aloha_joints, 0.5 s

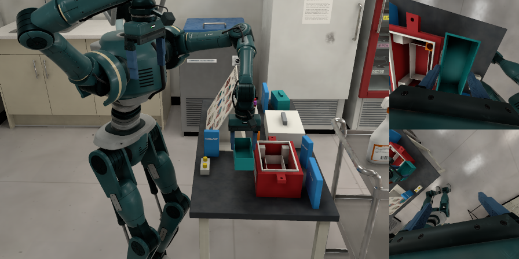R joints -6 132 37 92 -44 109 -153, 345 -335 571, 0 0 -100, 0 -100 0, 110. L joints 103 12 -119 87 -75 65 4, 472 29 182, 0 0 -100, -90 -44 0, 65. Torso joints 459. Base. Camera 915 -1107 880, -44 77 -46, 88 48 -2
[1.794, 0.207, -2.086, 1.511, -1.301, 1.129, 0.068, 0.59, -0.109, 2.309, 0.637, 1.614, -0.764, 1.897, -2.667, 1.00, 0.459, 0.000, 0.000, 0.000]

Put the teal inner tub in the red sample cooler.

[1.810, 0.350, -2.080, 1.331, -1.235, 1.225, -0.254, 0.53, -0.109, 2.309, 0.637, 1.615, -0.764, 1.896, -2.667, 1.00, 0.460, 0.000, 0.000, 0.000]
